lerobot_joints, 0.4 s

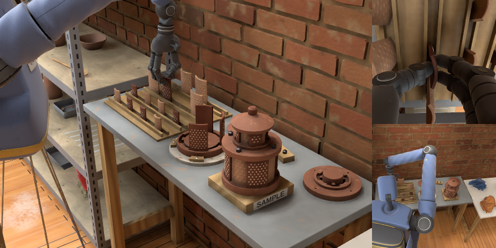R joints 120 -5 -115 102 -57 27 -5, 597 233 101, -7 -3 -100, -92 -38 7, 0, tips 0 -11 176, 15 10 178, -15 13 178. Torso joints 605. Base. Camera 332 -1576 826, 16 88 -45, 98 -20 -3
{"j1.pos": 119.7, "j2.pos": -5.3, "j3.pos": -115.1, "j4.pos": 102.2, "j5.pos": -57.1, "j6.pos": 27.2, "j7.pos": -4.8, "grip.pos": 0, "thumb_x.pos": 0.0, "thumb_y.pos": -11.1, "thumb_z.pos": 176.3, "index_x.pos": 15.2, "index_y.pos": 10.5, "index_z.pos": 177.9, "middle_x.pos": -15.2, "middle_y.pos": 12.5, "middle_z.pos": 177.6, "t1.pos": 605.0, "forward.pos": 0.0, "left.pos": 0.0, "turn_left.pos": 0.0}

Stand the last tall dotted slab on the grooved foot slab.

{"j1.pos": 123.7, "j2.pos": 0.4, "j3.pos": -112.2, "j4.pos": 105.8, "j5.pos": -58.9, "j6.pos": 30.4, "j7.pos": -1.6, "grip.pos": 0, "thumb_x.pos": 0.0, "thumb_y.pos": -0.2, "thumb_z.pos": 171.8, "index_x.pos": 15.2, "index_y.pos": 2.0, "index_z.pos": 174.5, "middle_x.pos": -15.2, "middle_y.pos": 4.6, "middle_z.pos": 173.9, "t1.pos": 606.4, "forward.pos": 0.0, "left.pos": 0.0, "turn_left.pos": 0.0}
